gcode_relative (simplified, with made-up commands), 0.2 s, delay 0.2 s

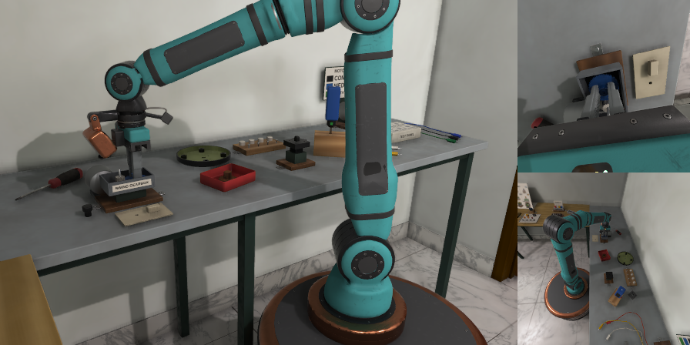R 397 464 68, 0 0 -100, -100 0 0, 16. Camera -589 780 435, 77 -54 -34, -56 -83 2

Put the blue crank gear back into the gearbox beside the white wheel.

G91 G1 X0.1 Y0.2 Z5.4 A0.0 B0.0 C0.0 S0.0
